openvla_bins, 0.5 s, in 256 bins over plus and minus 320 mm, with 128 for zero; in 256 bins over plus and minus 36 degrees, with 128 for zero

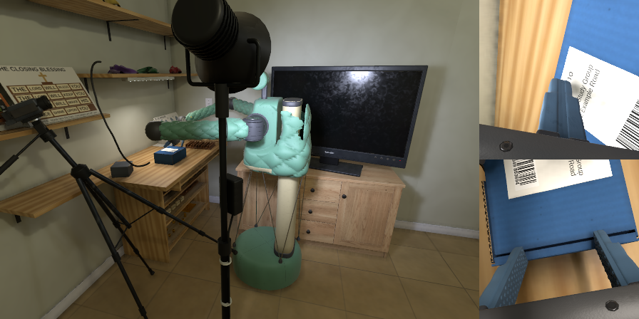R -509 -121 2101, -15 97 -21, -97 -10 24, 70. L -581 -106 2010, -68 61 41, 68 73 4, 0. Base. Camera 1458, 0 -95 -32

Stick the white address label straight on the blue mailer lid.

128 128 128 128 128 128 162 136 134 128 128 128 128 0 128 128 128
